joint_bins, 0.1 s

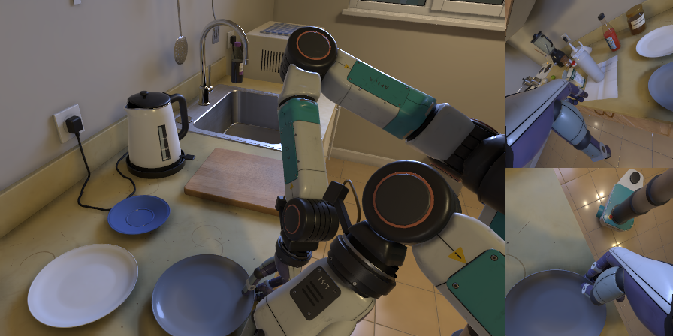R joints -52 133 33 130 71 -55 -78, 447 -255 929, 75 -27 -60, -57 20 -80, 0, tips 16 43 121, 22 56 121, 7 55 121, -8 30 73, -17 31 65. L joints 99 19 -77 105 62 -98 80, 519 -42 1121, 0 0 -100, -100 0 0, 93, tips 15 10 122, 21 -103 119, 4 -105 123, -13 -106 119, -28 -102 98. Torso joints 403. Camera 655 115 1500, -39 -74 -55, -90 44 5

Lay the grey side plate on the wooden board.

132 128 127 134 118 122 137 0 128 128 128 128 127 128 128 128 128 128 128 126 128 128 127 128 128 128 128 128 128 128 255 128 128 128 128 128 128 128 128 128 128 128 128 128 128 128 128
